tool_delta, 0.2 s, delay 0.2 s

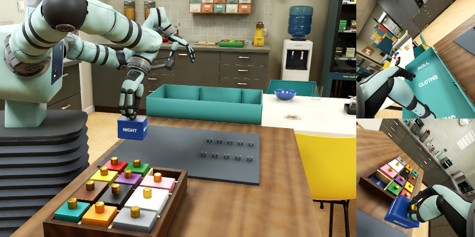R -118 262 927, 0 100 1, -43 1 -90, 9, tips 11 28 105, 20 52 106, 2 48 104. L 15 197 1543, 0 100 0, -99 0 -12, 81, tips 13 10 103, 18 -89 104, 3 -90 105. Base. Camera 438, 0 28 96, 100 -1 0

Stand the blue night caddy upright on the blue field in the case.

R600554505499501496491t500511497i499494498m501495498 L500499500500500500500 B500500500
